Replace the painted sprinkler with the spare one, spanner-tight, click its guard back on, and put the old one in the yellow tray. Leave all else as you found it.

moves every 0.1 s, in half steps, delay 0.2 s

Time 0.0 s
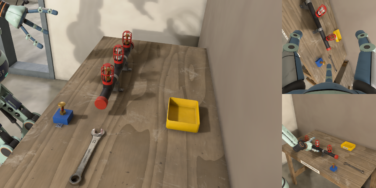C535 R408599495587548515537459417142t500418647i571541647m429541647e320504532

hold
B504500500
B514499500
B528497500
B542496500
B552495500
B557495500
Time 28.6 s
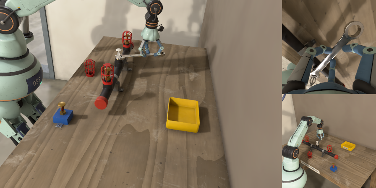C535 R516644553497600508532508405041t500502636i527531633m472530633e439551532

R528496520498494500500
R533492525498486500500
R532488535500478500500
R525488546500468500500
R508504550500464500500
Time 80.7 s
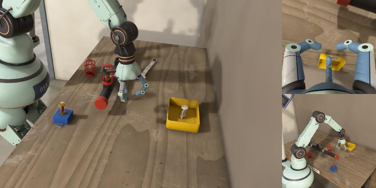C535 R490645452511599497541498591043t500470633i525515633m475514632e426525483

R393500489500486508500
R393502489500488508500
R394502487500488506500
R394504487500488506500
R395506490500488508500
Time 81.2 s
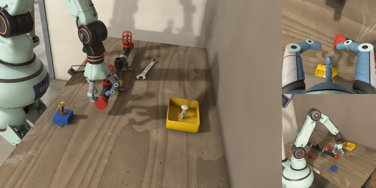C535 R463645449506600498530500595043t500470633i525515633m475514632e416518484

R395510490500488506500
R400512489500488506500
R416512489500490506500
R436514494500492506500
R464510497
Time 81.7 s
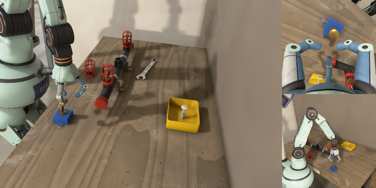C535 R433648446502600500518500598043t500470633i525515633m475514632e404512483

R484504498500498502500
R496502499
hold
hold
R500500498
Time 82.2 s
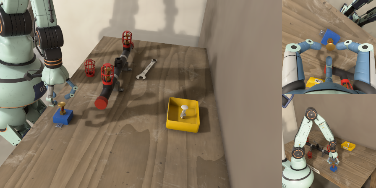C535 R428649446500600500516500599043t500470633i525515633m475514632e403512482

hold
hold
R504514507
R509530513
R508546510
R503556503
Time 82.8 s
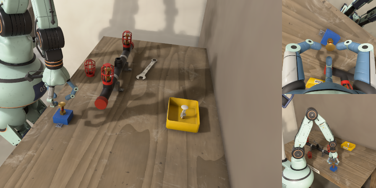C535 R429653447500600500516500599043t500470633i525515633m475514632e405514481

R500558500
R498552500
R498538501
R500522502
R500510500
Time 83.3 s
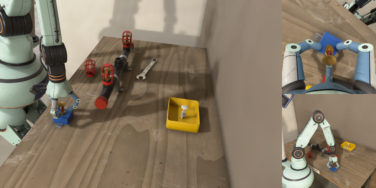C535 R429666447500600500516500599043t500470633i525515633m475514632e414522471

hold
hold
Rt500506500i496498501m504498501
hold
hold
Rt500503500i496498500m504498500
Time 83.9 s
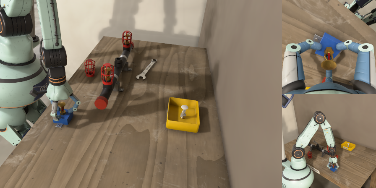C535 R429667447500600500516500599038t500473632i523514632m477514632e415523471

Rt500503500i496498500m504498500
Ri496498500m504498500
R502500500t500503501i497498501m504498501
Rt500503501i497498501m499500501
Rt500503500i496498500
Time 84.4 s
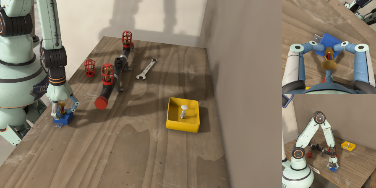C535 R429667447500600500516500599026t500478632i518511632m482511632e415523471

Rt500504500i496497500
Rt500504500i496497500
Rt500501500i501500500
Rt500501498i497498498m504498498
Rt500503497i494496496m507496496
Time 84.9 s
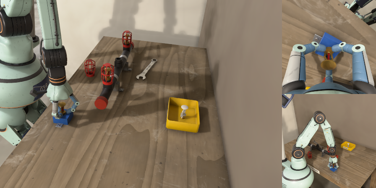C535 R429667447500600500516500599020t500483633i514508633m482511632e415523471

Rt500505496i491495494m510494494
R500500500m508496496
R500492500m507496496
R500476500t500504498i494496496m505497497
R498460510t500503499i495497497m504498498
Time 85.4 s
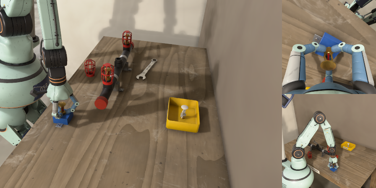C535 R429668447500600500516500599017t500483631i513508631m484509631e415523471

R495448526
R498440549
R508440574t500504498m505497497
R516446589t500505497i493496496m506497496
R525452597502500500500i493495495m507496496
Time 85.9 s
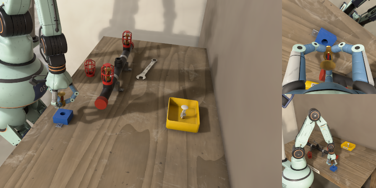C535 R429654455500600499516501599018t500483632i513508632m484509632e405512486

R530458599
R537460598
R543464598
R547468597
R554472596
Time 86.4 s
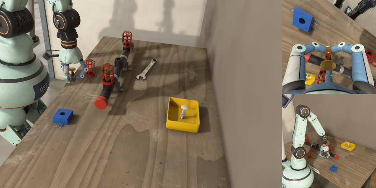C535 R436642481500600498516502599017t500483632i513507632m484509631e393506501

R559474594504500499500
R561478592
R565480591
R568484588
R571488586
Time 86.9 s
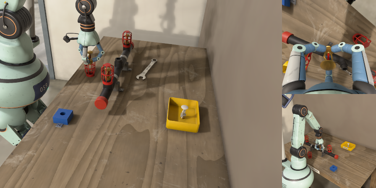C535 R449635504500600499516501599017t500483632i513507632m484509631e394506505

R576494583
R577498580
R569504569
R554512553
R539514535
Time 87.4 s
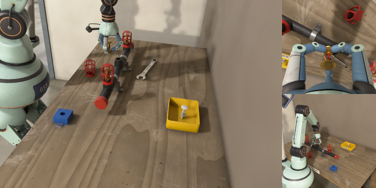C535 R469632527500600499516501599017t500483632i513507632m484509631e408511511

R521508516
R507504504t500504497i494496496m505498497
Rt500503498i495497497m504498498
R500500500
hold
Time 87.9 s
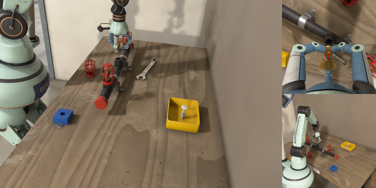C535 R478634535500600500516500599017t500483632i513507632m484509631e416515514

hold
R498522500
R496544499
R498544500
R500534500
